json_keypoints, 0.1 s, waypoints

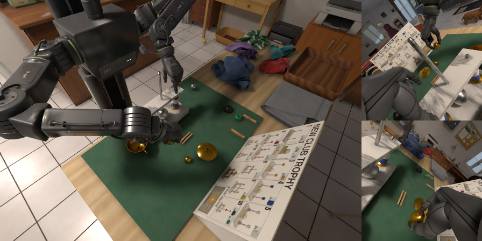R 560 -109 151, 1 0 -100, 28 96 0, 12, tips 13 22 104, 12 55 106, 5 38 53, -9 35 47, -18 35 42. L 403 56 199, 0 -4 -100, -97 23 -1, 46, tips 13 1 104, 12 -79 105, 5 -37 62, -8 -34 55, -18 -33 50. Base. Camera 777 -321 657, -39 47 -79, 74 67 3
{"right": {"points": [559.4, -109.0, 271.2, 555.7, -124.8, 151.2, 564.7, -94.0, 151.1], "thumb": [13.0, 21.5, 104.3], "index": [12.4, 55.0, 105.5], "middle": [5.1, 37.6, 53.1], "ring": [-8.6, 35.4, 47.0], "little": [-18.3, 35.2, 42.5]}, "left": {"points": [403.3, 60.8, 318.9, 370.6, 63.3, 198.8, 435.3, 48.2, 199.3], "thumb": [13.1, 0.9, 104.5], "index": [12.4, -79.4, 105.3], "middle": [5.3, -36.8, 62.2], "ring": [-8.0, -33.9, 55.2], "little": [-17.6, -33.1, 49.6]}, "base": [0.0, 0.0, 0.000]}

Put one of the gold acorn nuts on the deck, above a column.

{"right": {"points": [479.5, -93.2, 305.4, 478.8, -103.4, 185.4, 478.6, -83.4, 185.4], "thumb": [14.0, 33.7, 100.6], "index": [14.3, 42.1, 101.7], "middle": [5.0, 36.6, 53.7], "ring": [-8.9, 35.8, 47.1], "little": [-17.8, 34.3, 43.2]}, "left": {"points": [403.1, 63.2, 320.1, 370.4, 71.4, 200.1, 435.5, 54.3, 200.1], "thumb": [13.0, 1.7, 104.5], "index": [12.4, -79.3, 105.3], "middle": [5.3, -37.1, 62.0], "ring": [-8.0, -33.9, 54.5], "little": [-17.4, -33.1, 49.6]}, "base": [-0.1, 0.1, 0.000]}
